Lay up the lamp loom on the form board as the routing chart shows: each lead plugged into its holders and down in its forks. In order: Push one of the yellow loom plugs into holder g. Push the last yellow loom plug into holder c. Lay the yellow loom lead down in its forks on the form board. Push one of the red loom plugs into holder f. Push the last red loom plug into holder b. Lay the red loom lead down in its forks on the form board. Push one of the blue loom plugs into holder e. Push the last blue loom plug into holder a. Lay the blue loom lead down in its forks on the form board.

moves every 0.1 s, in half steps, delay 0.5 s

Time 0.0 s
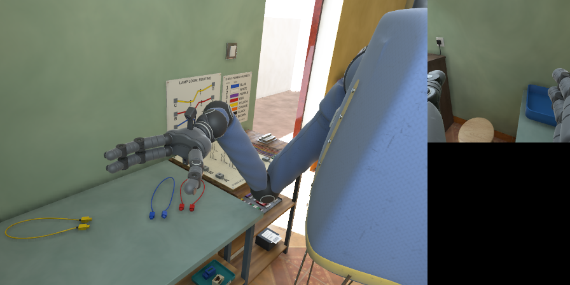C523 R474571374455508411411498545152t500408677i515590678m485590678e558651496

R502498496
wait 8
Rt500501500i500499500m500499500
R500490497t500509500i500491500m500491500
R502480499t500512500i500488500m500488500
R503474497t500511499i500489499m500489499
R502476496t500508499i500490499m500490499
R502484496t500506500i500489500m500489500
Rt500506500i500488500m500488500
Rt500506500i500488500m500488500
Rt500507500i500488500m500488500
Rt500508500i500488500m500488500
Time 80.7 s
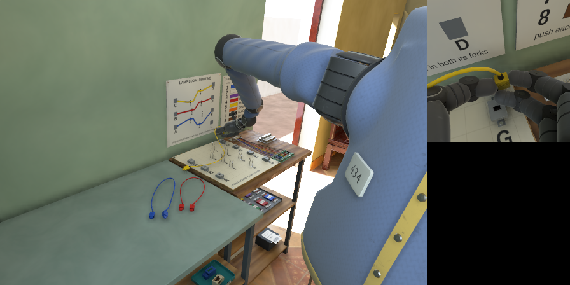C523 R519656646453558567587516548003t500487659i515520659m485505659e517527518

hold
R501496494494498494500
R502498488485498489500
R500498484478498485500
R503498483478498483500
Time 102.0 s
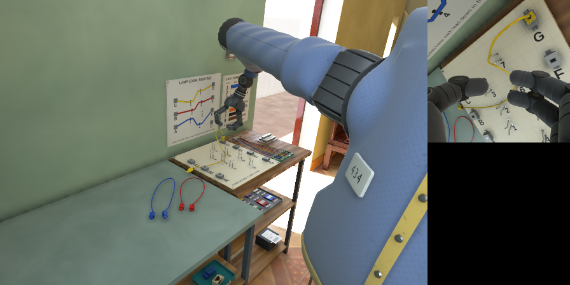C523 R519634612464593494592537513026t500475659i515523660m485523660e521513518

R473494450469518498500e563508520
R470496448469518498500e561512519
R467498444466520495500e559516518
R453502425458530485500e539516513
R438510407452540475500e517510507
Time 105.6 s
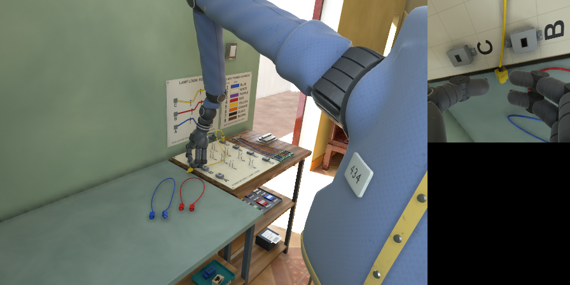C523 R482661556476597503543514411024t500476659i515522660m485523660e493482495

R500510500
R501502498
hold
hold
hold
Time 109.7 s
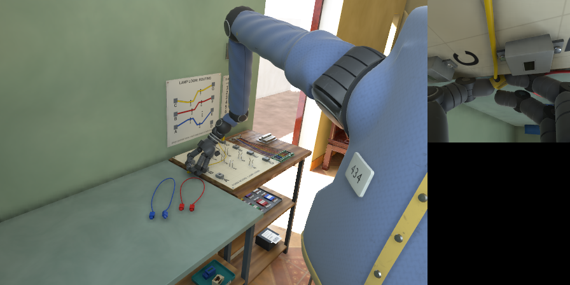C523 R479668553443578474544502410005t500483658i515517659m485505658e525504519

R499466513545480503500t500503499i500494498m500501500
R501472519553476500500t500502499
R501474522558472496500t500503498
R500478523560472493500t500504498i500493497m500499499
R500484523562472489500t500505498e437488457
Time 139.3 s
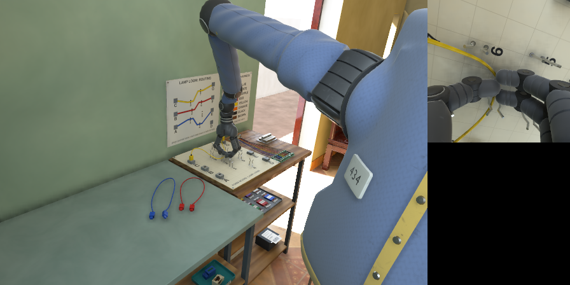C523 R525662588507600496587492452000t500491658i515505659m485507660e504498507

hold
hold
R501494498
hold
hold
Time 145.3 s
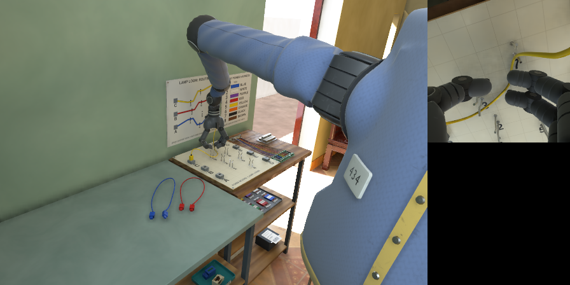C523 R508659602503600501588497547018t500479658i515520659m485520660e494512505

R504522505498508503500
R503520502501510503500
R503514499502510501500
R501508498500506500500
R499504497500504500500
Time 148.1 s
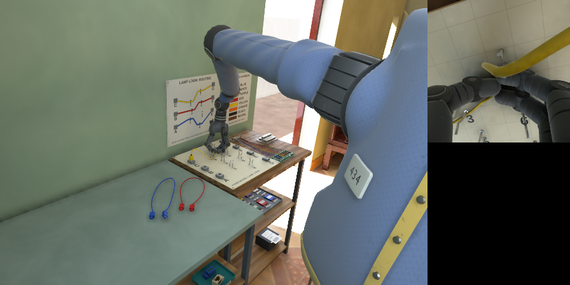C523 R511667606494600497588507548000t500491659i515506661m485505661e508519513

R497466489503502495500
R497460489503508495500
R497460489501514494500t500504498m500497498
R497464489501518494500i500496498
R496474491501522494500
R495482493501528494500
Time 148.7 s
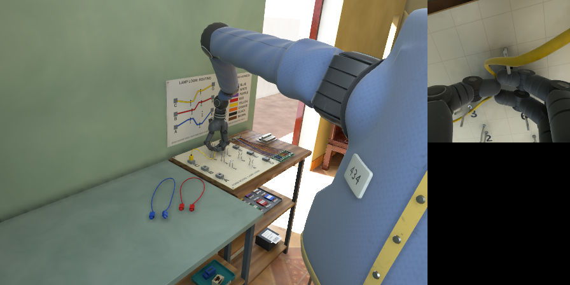C523 R510663605496600498587505550000t500491659i515506661m485505661e503516510

R498492492500532496500t500504497
R498496492500534496500t500505497i500495497m500496498
R497496494500536496500
R495496493500536496500
R495496493500536496500
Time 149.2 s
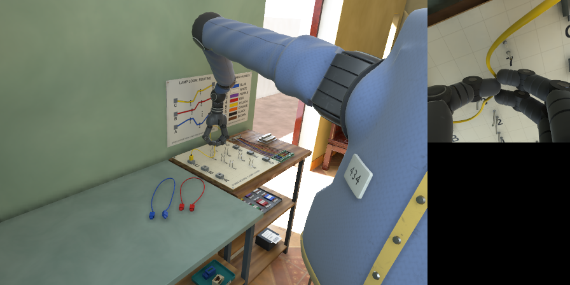C523 R509655603500600500593500538000t500491660i515506661m485505661e498510506

R497496494501534494500
R497496494502526497500e516504512
R499496495501518498500
R502496497501510498500
hold
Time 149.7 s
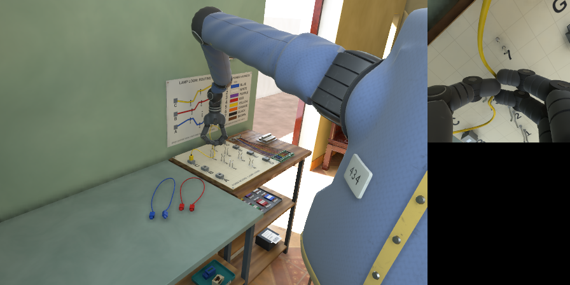C523 R508654602504600499600496503000t500491659i515506661m485505661e498505506

hold
R502496497500508500500
R502496497500516500500
R504498498500526500500
R504498498500534500500
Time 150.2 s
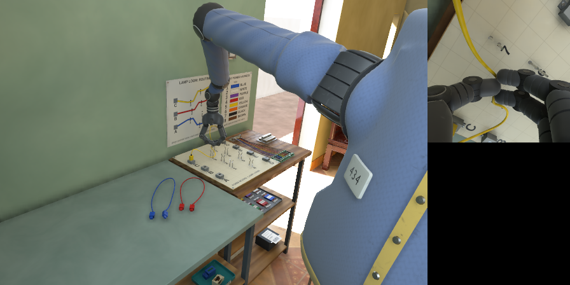C523 R507654601507600499598493484000t500491659i515506661m485505661e499503506

R504498498500536500500
R502496497500534500500
R504496498500528500500m500496497
R502496497500520500500
R504496498500512500500
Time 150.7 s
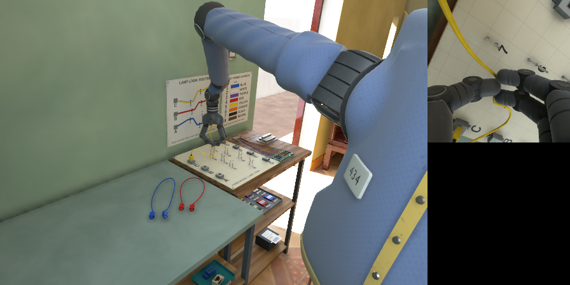C523 R507654601507600498595493470000t500491659i515506661m485505661e502502507

hold
hold
hold
R500492500502494501500
R500486504502486504500
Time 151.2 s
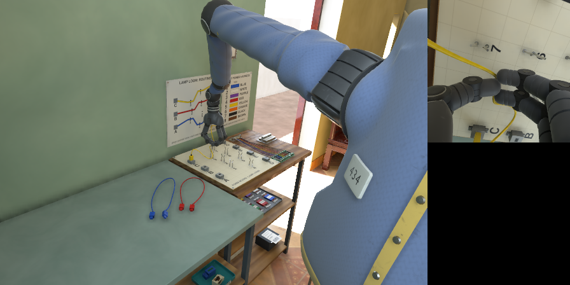C523 R507654601506600496584493446000t500491659i515506661m485505661e506500509

R499482511501478505500
R497482514503472506500
R494488519503468506500
R491494520503468506500
R493498517502476504500
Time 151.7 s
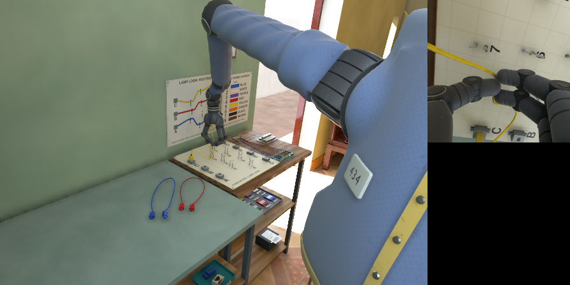C523 R507654601506600497585494448000t500491659i515506661m485505661e505499509

R497496510501484503500
R498496503501492503500
hold
R502496497
hold
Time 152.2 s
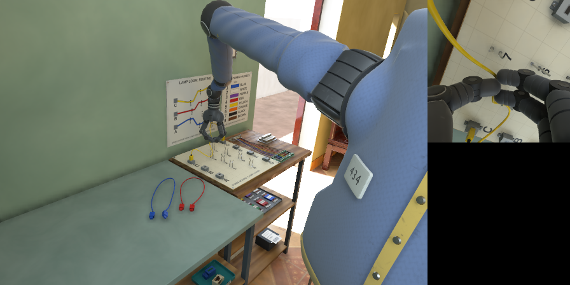C523 R505651606501600500595499470000t500491659i515506661m485505661e505501509

hold
hold
R502502497
R502506497500502500500
R502512497500504500500
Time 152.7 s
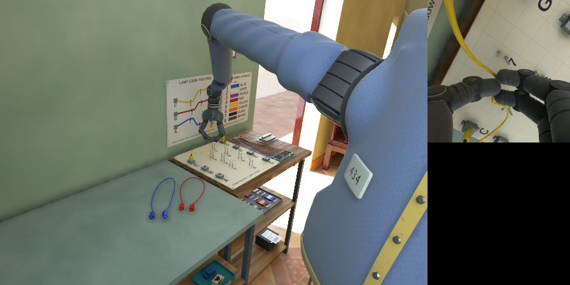C523 R504652608500600500597500477000t500491659i515506661m485505661e506503510

R503518495500506500500
R504520493500508500500e521526516
R505518491500510500500
R505514491500510500500
R505508491500508500500
R503502495
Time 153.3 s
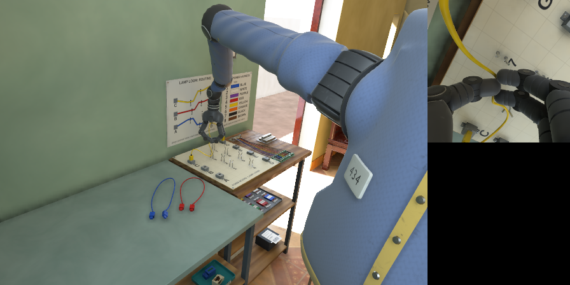C523 R505654608500600500597500475000t500491659i515506661m485505661e506505510

R502498497
hold
hold
R506498494502496501500
R509502492502492501500
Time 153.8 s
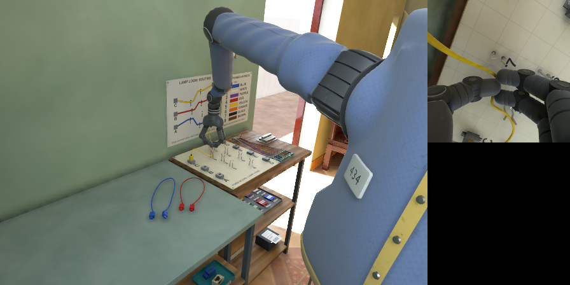C523 R505659606500600500595500468000t500491659i515506661m485505660e508506511

R515506490500490500500
R516508488500486500500
R513512489500482500500
R506516490502480501500
R502520492502480501500
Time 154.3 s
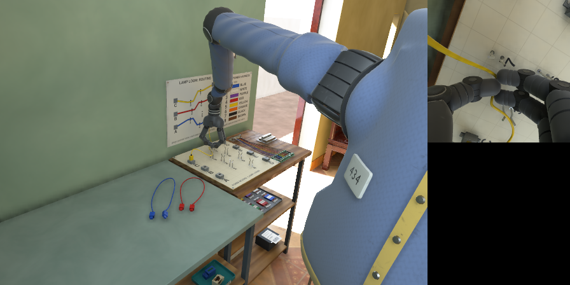C523 R506660606500600500595500470000t500491659i515506661m485505660e507506511

R499520495500480500500
R499514495500484500500
R499508495500488500500
R500502496
hold
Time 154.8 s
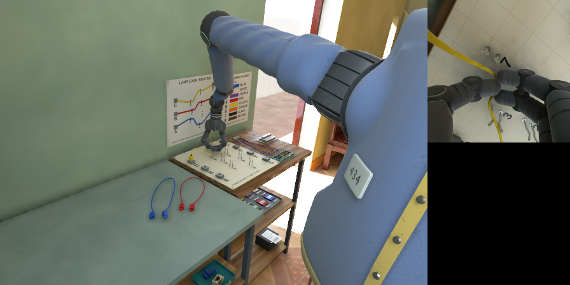C523 R508664604500600501599500486000t500491659i515506661m485505660e504510510

Rt500504497m500497498
Rt500503498i500496498m500498499
hold
R499496495500506500500
R494496490500512500500
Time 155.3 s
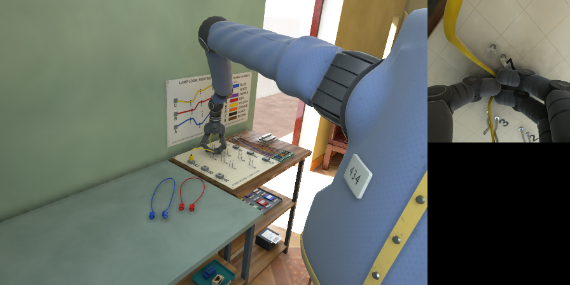C523 R508667604500600500600500495000t500491659i515506661m485505660e503513510

R493494484499520502500
R493494480501528503500t500504498m500497499
R502496480502530501500t500504497
R510496483500528500500t500505497i500495497m500497498
R517496487500526500500
R519496488500524500500
R517496491500518500500m500497498e524502514
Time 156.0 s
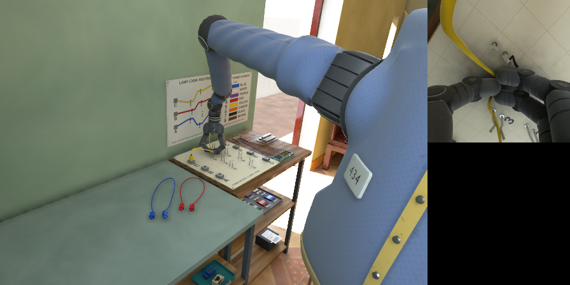C523 R506667602500600500599500484000t500491659i515506661m485504660e503510510

R512496491500510500500
R506496494500504500500
R502496497500502500500t500504498i500496498m500498499
Rt500503498i500497498m500499499
hold
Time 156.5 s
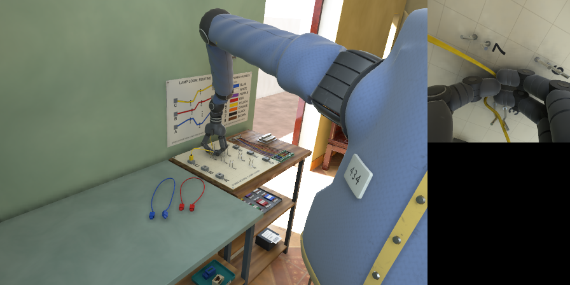C523 R509667599500600500592500461000t500491660i515506661m485504660e505506510

R502496497500498500500
R501494498500492500500
R498492499500484500500m500499500
R496488500500476500500
R496486500500468500500
R496484500500464500500
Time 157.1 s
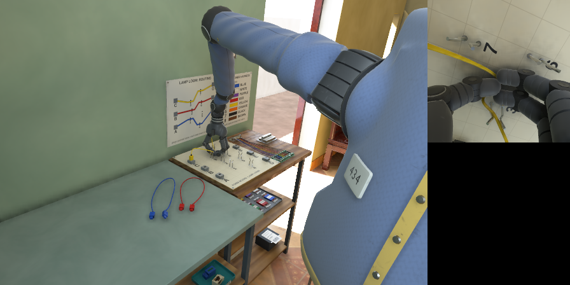C523 R510667598500600500590500457000t500491660i515506661m485503660e506505510

R496484500500462500500
R495486501500462500500
R495486501499464502500
R496486500499464502500
R497488501500462500500
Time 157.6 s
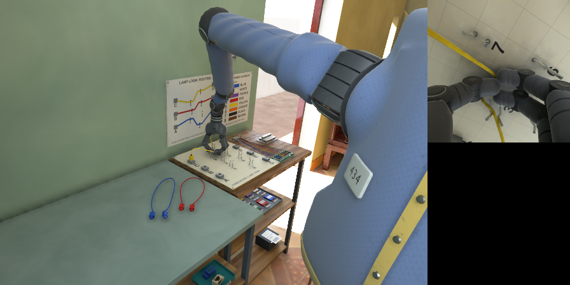C523 R509665599500600500597500477000t500491659i515506661m485503660e502507508

R502494504500464500500
R508500507499464502500
R511504509499464502500t500504498i500496498
R511504509502464501500e514532512
R512504507502464501500t500503498
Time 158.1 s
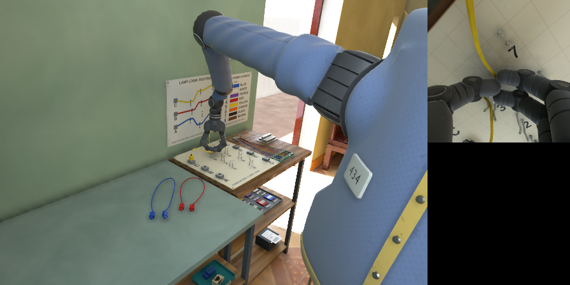C523 R507662600500600500599500512000t500491659i515506661m485503660e498510506

R512504507500464500500
R512506507500474500500t500504497
R514508508499486502500m500499499
R514508508501498503500t500505497i500495497
R512506507502506501500t500503498i500496498
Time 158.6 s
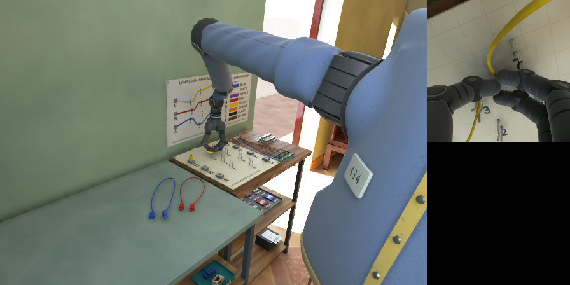C523 R508663602500600500589500545000t500491660i515506661m485503660e497516507

R508504502500508500500m500500501
R506502501500508500500
hold
Rm500500499
hold
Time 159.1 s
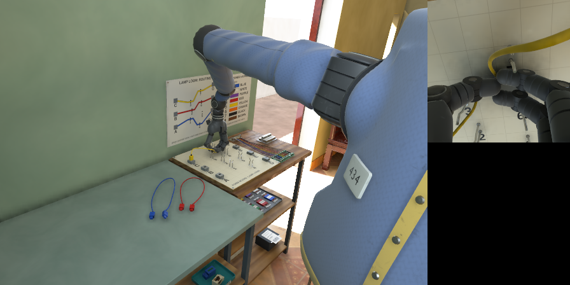C523 R511666605500600500582500558000t500491660i515506661m485503659e500520509

hold
hold
R502492497m500499500
R500486496500498500500
R499478495
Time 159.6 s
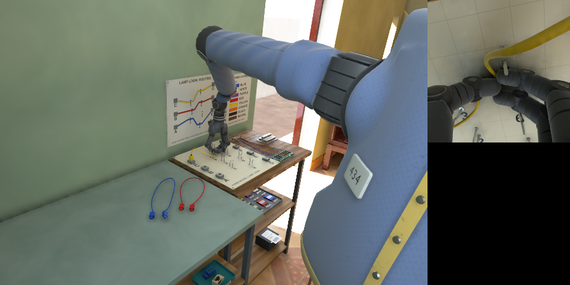C523 R512667606500600500584500554000t500491660i515506661m485503659e501520510

R499472495500500500500
R495470493500508500500
R492470491500516500500
R488478493500522500500
R487486495500526500500
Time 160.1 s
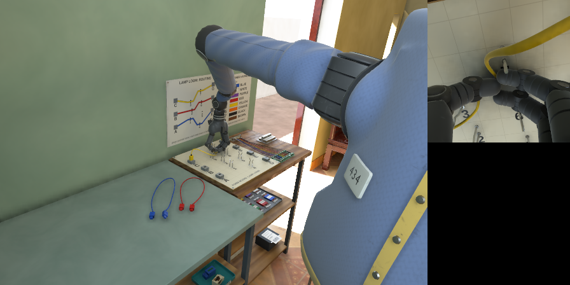C523 R512664606500600500584500555000t500491660i515506661m485503659e500519509

R489494496500524500500
R490496497500518500500
R496496495500510500500
hold
hold
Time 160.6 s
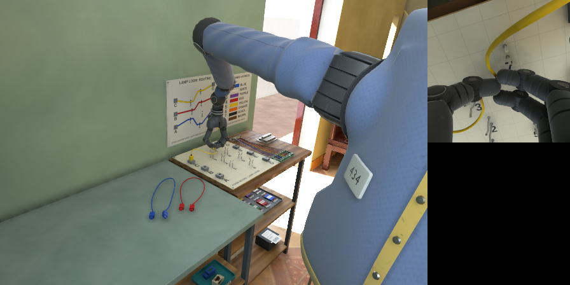C523 R509659605500600500591500541000t500491660i515506661m485503660e499513508

R501496498
R501496498500502500500
R501496498500506500500
R500496500500512500500
R498494503500520500500
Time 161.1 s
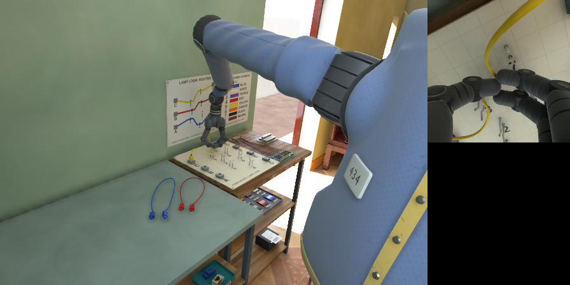C523 R508659604500600500595500533000t500491660i515506661m485503660e499512507

R495492504500528500500
R495492504500532500500
R495492504500532500500
R496494502500524500500t500504497
R499494502500516500500m500498499
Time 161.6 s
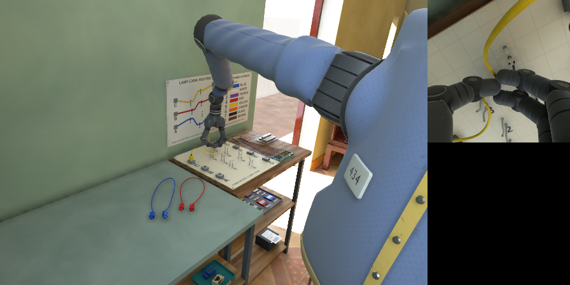C523 R507658605500600500597500524000t500491660i515506661m485503660e500511508

R500494500502508501500
Rt500503498m500499500
R502496497
hold
R502496497500502500500
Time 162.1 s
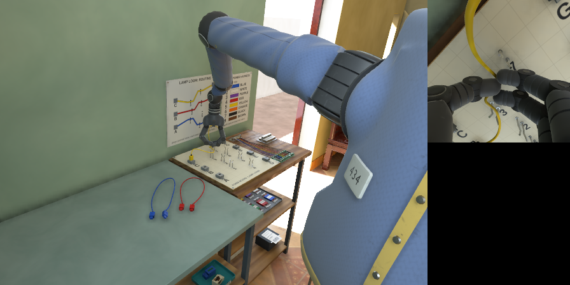C523 R506658607500600500600500499000t500491659i515506661m485503659e504509510

R497496498500506500500
R493496500500512500500e523512516
R486496501498520499500
R484498500498524499500
R489508496500524500500
